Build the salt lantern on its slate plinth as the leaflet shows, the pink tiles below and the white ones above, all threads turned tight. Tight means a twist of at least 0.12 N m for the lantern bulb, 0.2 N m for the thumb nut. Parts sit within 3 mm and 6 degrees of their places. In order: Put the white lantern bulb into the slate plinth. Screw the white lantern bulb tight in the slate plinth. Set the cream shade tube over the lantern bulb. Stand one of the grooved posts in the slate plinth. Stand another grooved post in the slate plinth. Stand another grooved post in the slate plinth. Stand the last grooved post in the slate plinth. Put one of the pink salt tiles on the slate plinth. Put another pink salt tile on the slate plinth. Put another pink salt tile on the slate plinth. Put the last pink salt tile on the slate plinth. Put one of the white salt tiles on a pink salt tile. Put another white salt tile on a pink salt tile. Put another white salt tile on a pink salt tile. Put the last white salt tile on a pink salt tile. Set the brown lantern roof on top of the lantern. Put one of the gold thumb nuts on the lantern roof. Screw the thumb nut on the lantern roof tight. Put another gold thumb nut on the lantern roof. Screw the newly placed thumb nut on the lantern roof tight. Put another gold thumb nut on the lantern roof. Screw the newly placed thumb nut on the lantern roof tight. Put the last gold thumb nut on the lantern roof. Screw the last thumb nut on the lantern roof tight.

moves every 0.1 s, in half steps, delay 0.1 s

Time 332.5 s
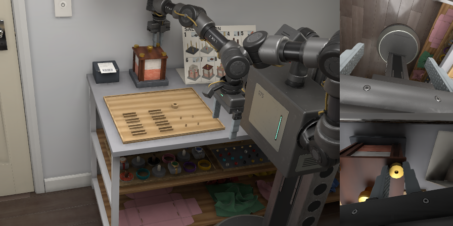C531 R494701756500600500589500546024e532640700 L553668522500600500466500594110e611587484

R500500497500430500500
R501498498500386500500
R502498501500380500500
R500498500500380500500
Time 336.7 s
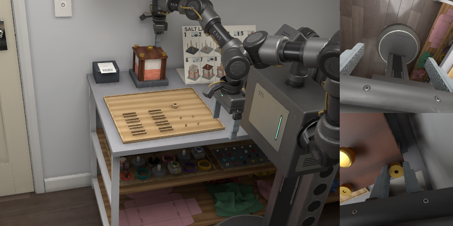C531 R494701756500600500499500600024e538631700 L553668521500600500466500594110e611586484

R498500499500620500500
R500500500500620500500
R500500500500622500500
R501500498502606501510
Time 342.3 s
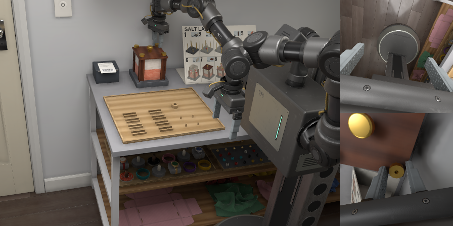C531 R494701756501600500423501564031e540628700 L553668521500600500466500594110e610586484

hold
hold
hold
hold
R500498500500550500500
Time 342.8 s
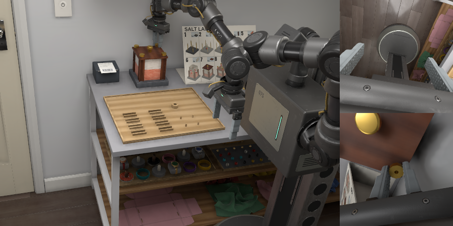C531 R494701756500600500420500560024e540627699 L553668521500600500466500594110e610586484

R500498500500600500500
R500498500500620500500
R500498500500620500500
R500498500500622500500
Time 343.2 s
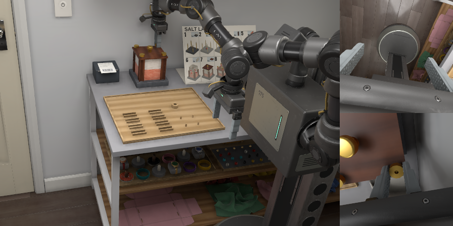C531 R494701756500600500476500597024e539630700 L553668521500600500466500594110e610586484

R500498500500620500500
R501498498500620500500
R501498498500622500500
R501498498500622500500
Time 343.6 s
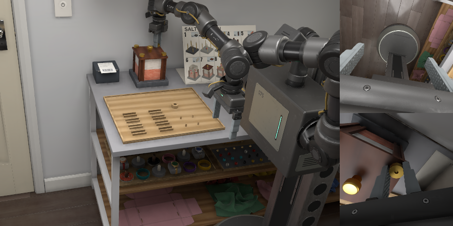C531 R494701756500600500561500580024e534637700 L553668522500600500466500594110e610586484

R500498497500604500510
R500498497500520500500
R500498497500432500500
R501500498500388500500
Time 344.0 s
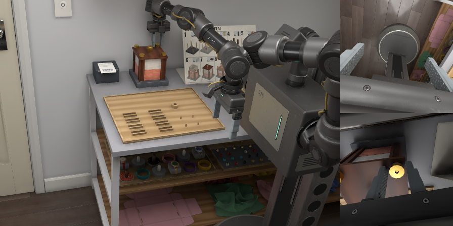C531 R494701756500600500587500549034e530643700 L553668521500600500466500594110e610586484

R502500501502380501500
R502500501502378501500
R500498500500378500500
R500498500500380500500
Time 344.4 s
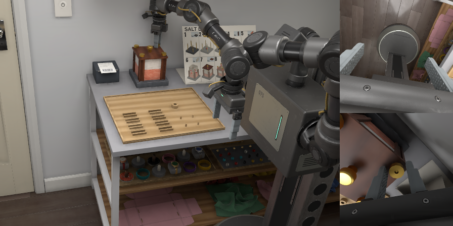C531 R494701756500600500517500599034e536635701 L553668521500600500466500594110e610586484

R500498500500382500500
R500500500500382500500
R500498500500398500479
R500500500502480501500
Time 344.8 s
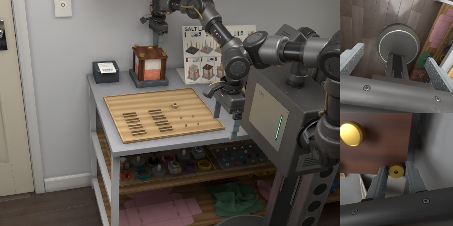C531 R494701756501600500435501576034e539629700 L553668521500600500466500594110e610586484

R500500500502570501500
R500500500500612500500
R500500500500620500500
R500500500500620500500
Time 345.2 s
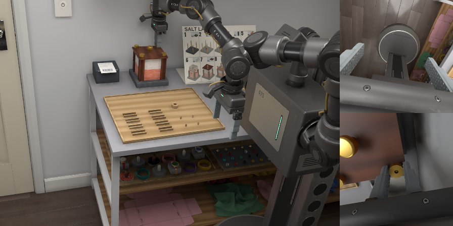C531 R494701756500600500476500597024e538631700 L553668521500600500466500594110e610586484

R500500500500620500500e482528501
R500500500500620500500
R498500499500620500500
R498500499500620500500
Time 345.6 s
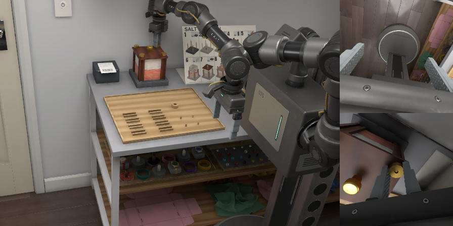C531 R494701756500600500561500579024e534637701 L553668521500600500466500594110e610586484

R500500497500604500510
R501500498500522500500
R501500498500430500500
R500498500500388500500
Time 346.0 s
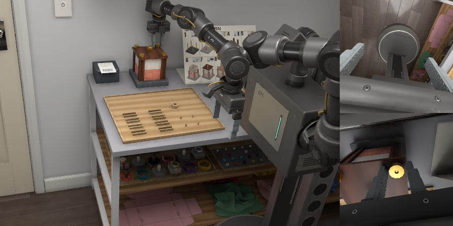C531 R494701756500600500587500549034e531642700 L553668521500600500466500594110e610586484

R500498500500380500500
R500500500500378500500
R500500500499380502500
R500498500500382503500
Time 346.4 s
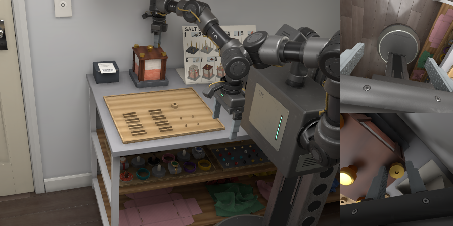C531 R494701756501600500516500599034e536635700 L553668521500600500466500594110e610586484

R500498500502382501500
R500498500500380500500
R500498500500398500479
R501500498500480500500
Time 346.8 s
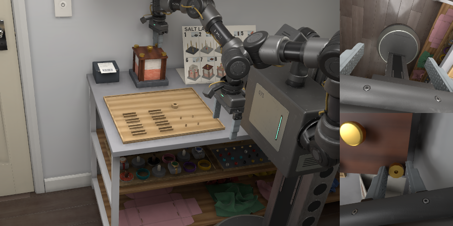C531 R494701756501600499434501575034e539629700 L553668521500600500466500594110e610586484

R500500500502570501500
R500500500502612501500
R500500500500620500500
R500500500500622500500
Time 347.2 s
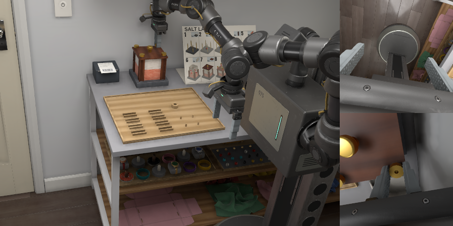C531 R494701756500600500476500597024e539630700 L553668521500600500466500594110e610586484

R500500500500622500500
R500500500500622500500
R501500498500622500500
R501500498500620500500
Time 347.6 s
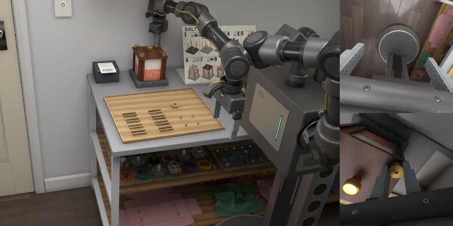C531 R494701756500600500561500579024e534637701 L553668521500600500466500594110e611586484

R500500497500604500510
R500500497500522500500
R500500497500432500500
R500498500500388500500
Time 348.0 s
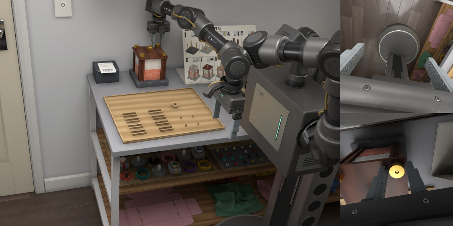C531 R494701756500600499587500549034e531642700 L553668521500600500466500594110e610586484

R502498501500378500500
R502498501502378501500
R500500500502380501500
R500498500500382500500
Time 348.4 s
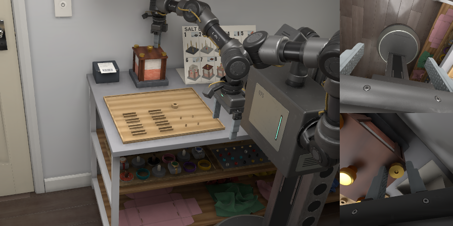C531 R494701756500600500517500599034e536635701 L553668521500600500466500594110e610586484

R500498500500380500500
R500500500500380500500
R500500500502396501479
R501498498502480501500
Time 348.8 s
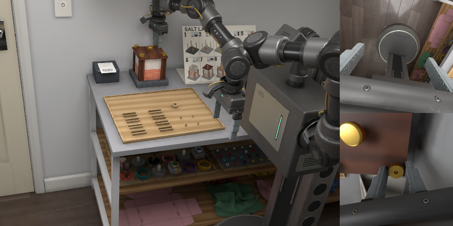C531 R494701756501600500434501575034e539629700 L553668521500600500466500594110e610586484

R501498498500570500500
R498498499500612500500
R498498499500622500500
R498498499500622500500
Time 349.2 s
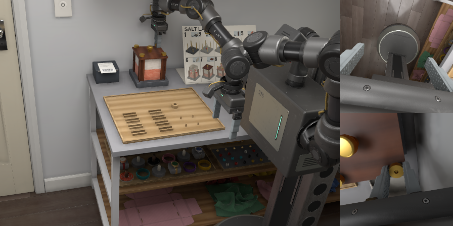C531 R494701756500600500475500597024e539630700 L553668521500600500466500594110e610586484

R500498500500624500500
R500498500500624500500
R498498499502622501500
R498498499502622501500
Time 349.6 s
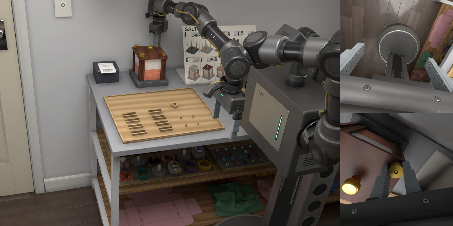C531 R494701756500600499561500580024e534637701 L553668521500600500466500594110e611586484

R498498499500614500510
R498498499500574500500
R498498499502530501500
hold
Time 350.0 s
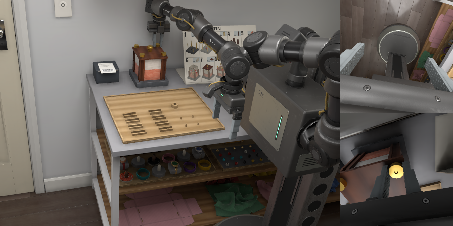C531 R494701756500600500596500526031e529644700 L553668521500600500466500594110e610586484

hold
hold
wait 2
R503500500500450500500e522468504
R503500500500400500500
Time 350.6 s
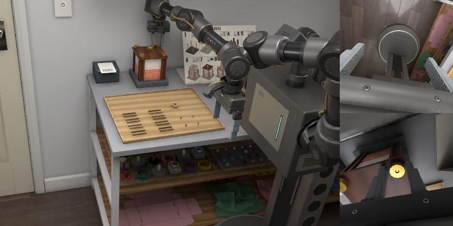C531 R494701756500600500597500525034e529644700 L553668521500600500466500594110e610586484

R501496498500380500500
R500496500500382500500
R497500500500380500500
R500500500500382500500
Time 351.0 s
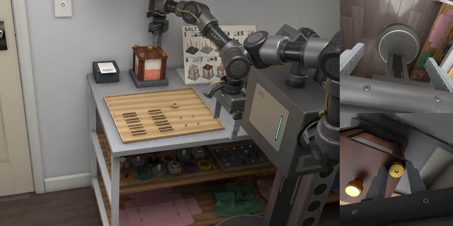C531 R494701756500600500549500587034e535636701 L553668521500600500466500594110e611587484

R500498500500382500500
R501498498502380501500
R500498500502380501500
R500500500500396500479
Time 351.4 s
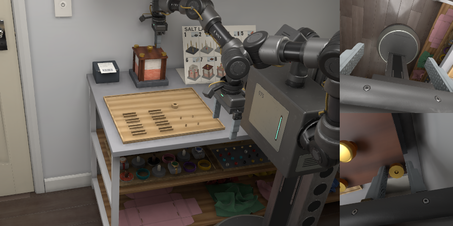C531 R494701756500600500463500593034e539630700 L553668521500600500466500594110e611587484

R500500500500482500500
R500500500500568500500
R500500500500614500500
R500500500500622500500
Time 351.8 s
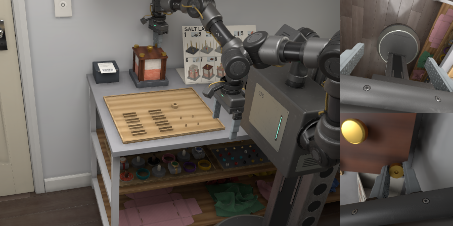C531 R494701756501600500446500584024e539629700 L553668521500600500466500594110e611587484

R500500500500622500500e489520504
R500500500502622501500
R501500498502622501500
R501498498500622500500
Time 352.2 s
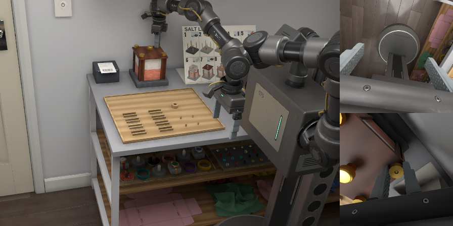C531 R494701756500600500532500595024e537633701 L553668521500600500466500594110e611587484

R501498498500620500500
R500498497500604500510
R500498497500520500500
R500498497500432500500
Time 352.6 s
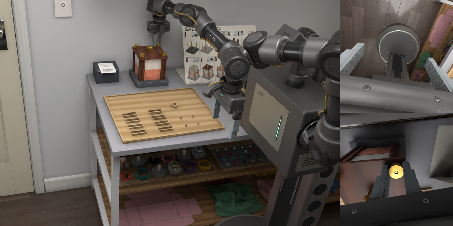C531 R494701756500600500593500538024e532640700 L553668522500600500466500594110e611587484

R501498498500388500500
R502500501500380500500
R502500501500380500500
R500500500500378500500
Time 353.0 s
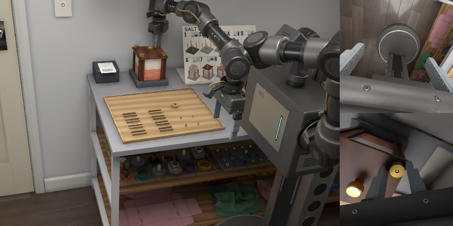C531 R494701756500600500550500587034e536635701 L553668521500600500466500594110e611587484

R500498500500380500500
R500498500500380503500
R500498500500382503500
R501500498500398500484
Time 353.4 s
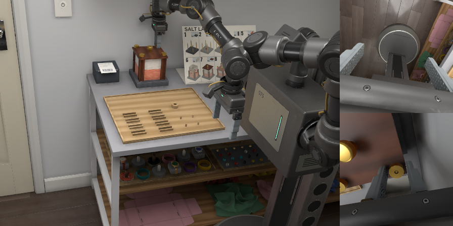C531 R494701756500600500463500593034e539629700 L553668521500600500466500594110e611587484

R500500500500480500500
R500500500500568500500
R500500500500614500500
R500500500500622500500
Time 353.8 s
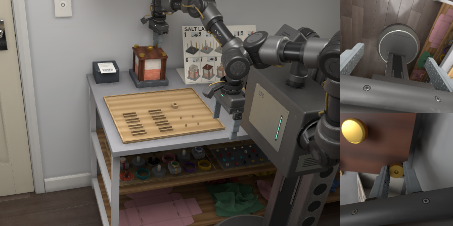C531 R494701756500600500446500584025e540628700 L553668521500600500466500594110e611587484

R500500500500622500500
R500500500500622500492
R500500500500620500500
R501500498500620500500
